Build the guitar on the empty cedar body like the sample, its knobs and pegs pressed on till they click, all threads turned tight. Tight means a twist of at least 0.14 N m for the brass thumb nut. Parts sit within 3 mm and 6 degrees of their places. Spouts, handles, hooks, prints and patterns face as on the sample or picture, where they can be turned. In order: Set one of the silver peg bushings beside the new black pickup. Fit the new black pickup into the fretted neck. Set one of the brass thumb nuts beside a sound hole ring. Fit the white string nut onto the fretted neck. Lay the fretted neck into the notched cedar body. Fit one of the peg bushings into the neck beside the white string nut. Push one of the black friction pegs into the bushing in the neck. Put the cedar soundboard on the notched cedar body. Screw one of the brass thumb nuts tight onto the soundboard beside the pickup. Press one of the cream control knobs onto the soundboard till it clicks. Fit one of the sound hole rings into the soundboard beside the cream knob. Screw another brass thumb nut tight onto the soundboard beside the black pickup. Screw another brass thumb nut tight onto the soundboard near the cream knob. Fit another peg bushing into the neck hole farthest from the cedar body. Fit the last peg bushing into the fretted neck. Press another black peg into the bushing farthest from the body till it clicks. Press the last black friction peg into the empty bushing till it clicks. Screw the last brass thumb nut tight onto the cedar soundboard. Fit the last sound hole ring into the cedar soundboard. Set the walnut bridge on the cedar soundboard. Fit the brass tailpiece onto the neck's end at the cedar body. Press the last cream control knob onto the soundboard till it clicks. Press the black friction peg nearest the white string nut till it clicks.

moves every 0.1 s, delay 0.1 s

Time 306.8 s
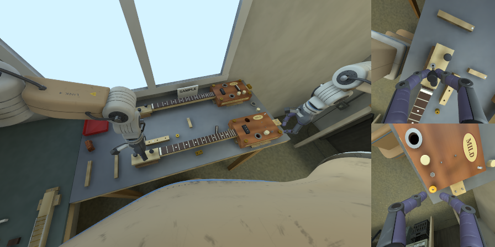C558 R625637330500600500521500598025t500479646i500521646e632542283 L449637296488599491435499576005t500511644i500489644e415538288 E486557

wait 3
L499502498501500496500
L498504498503500493500
L497505498504500491500
L497504498504500491500
L498504498503500492500
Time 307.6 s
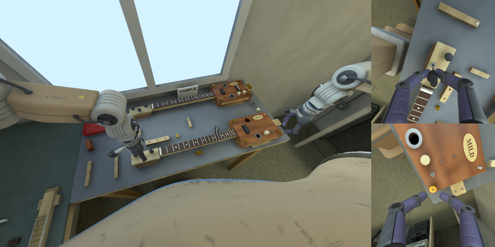C558 R625637330500600500521500598025t500479646i500521646e632542283 L449639296498600496436502576005t500511644i500489644e408540286 E486557

L499505498504500492500
L499505498504500491500
L498505498504499491500
L498506498503499492500
L498507498503500494500
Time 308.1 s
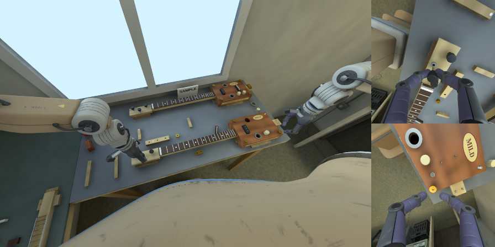C558 R625637330500600500521500598025t500479646i500521646e632542283 L449642296513599502436507576005t500511644i500489644e396544281 E486557

L499508498
L499508499501500499500
L500508499
L499506499
L499504498
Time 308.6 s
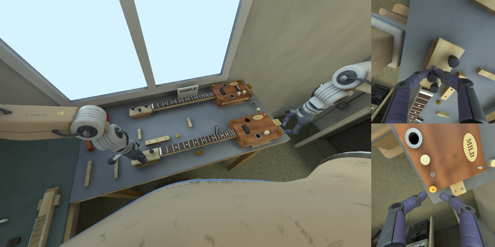C558 R626637331500600500521500598025t500479646i500521646e632542283 L449647296517598504436508577005t500511644i500489644e393548279 E486557

L499504498
hold
hold
L499501498
hold
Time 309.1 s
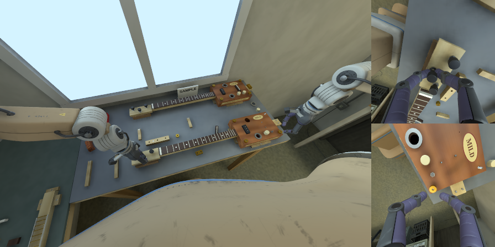C558 R625637331500600500521500598025t500479646i500521646e632542283 L449648296517598504436508577005t500510643i500489644e393549279 E486557

Lt500485493i500524487
L499499498t500495498i500509497
L499498498t500501500i500499500
Lt500503500i500497500
L500496498500500501500t500503500i500497500
